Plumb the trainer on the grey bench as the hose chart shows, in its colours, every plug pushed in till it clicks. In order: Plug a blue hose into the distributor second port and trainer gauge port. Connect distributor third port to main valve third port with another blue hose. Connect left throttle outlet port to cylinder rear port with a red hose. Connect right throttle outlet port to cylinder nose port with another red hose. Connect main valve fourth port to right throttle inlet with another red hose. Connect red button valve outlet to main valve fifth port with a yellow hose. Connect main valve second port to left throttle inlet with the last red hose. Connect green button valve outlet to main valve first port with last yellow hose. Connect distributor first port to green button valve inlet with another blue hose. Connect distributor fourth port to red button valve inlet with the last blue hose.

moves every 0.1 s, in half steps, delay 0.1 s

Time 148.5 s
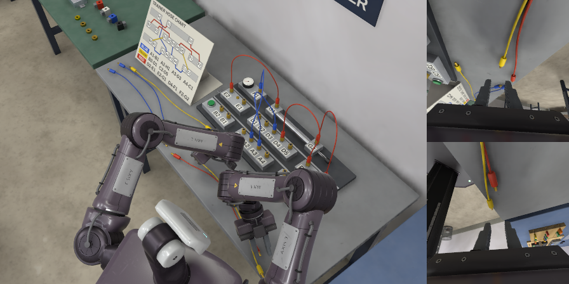C554 R521816370524579443594495533026e539710363 L468819470459577549434512426026e440722417

R491528480485494501500 L498514501499514517500
R493530485492496501500 L497514499500510513500
R498520492 L497508499
L499502498
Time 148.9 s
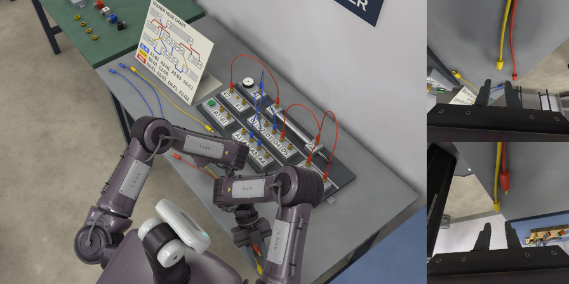C554 R519822366526571434593500537026e534716369 L467822471454571553425501434026e446726416

hold
R499498496
hold
hold
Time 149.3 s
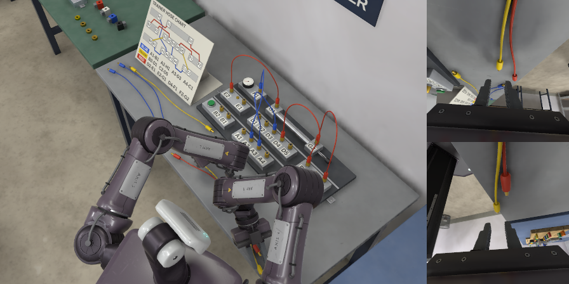C554 R519823366526571434593500537026e534717370 L467823471453571553425500434026e447726416

hold
L501498496
hold
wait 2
R501516497 L499516498
